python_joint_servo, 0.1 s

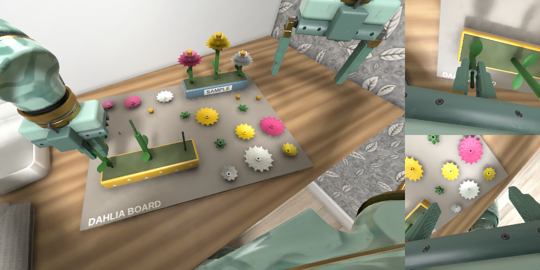R joints 149 75 -105 125 -115 135 -141, 379 -337 1032, -1 0 -100, -61 -79 1, 110. L joints 117 32 -97 114 -113 103 -140, 458 105 907, 0 0 -100, -16 -99 0, 12. Torso joints 203. Base. Head -24 54. Camera 196 -30 1225, 54 -24 -81, -41 -91 0
right.servo_j([2.605, 1.315, -1.838, 2.188, -2.001, 2.361, -2.452])
right.gripper.move(0.110)
left.servo_j([2.043, 0.562, -1.700, 1.994, -1.968, 1.794, -2.444])
left.gripper.move(0.012)
torso.move(0.203)
base.move(0.000, 0.000, 0.000)
head.move(-0.419, 0.942)

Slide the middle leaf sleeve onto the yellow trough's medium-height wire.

left.servo_j([2.015, 0.564, -1.715, 2.003, -1.992, 1.766, -2.424])
left.gripper.move(0.010)
head.move(-0.416, 0.941)
